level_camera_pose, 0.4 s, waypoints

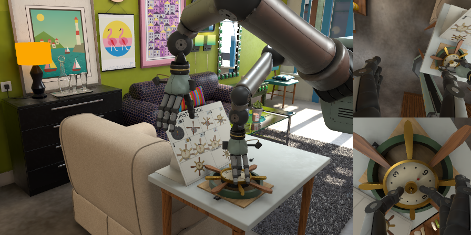R 241 571 1131, 1 100 -3, 6 -3 -100, 32, tips 0 -27 145, 23 92 138, 0 23 146, -23 91 138. L 11 290 933, 0 100 0, 56 0 83, 126, tips 0 76 145, 23 -74 147, 0 -74 147, -23 -74 147. Base. Camera 640, 0 29 96, 100 -1 0
R560643533501600497506497400032t500500500i500500500m500500500r500500500 L503572483500600500556500583126t500500500i500500500m500500500r500500500 B500500500

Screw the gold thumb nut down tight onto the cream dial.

R560643533503600498584496446033i500510492r500511492
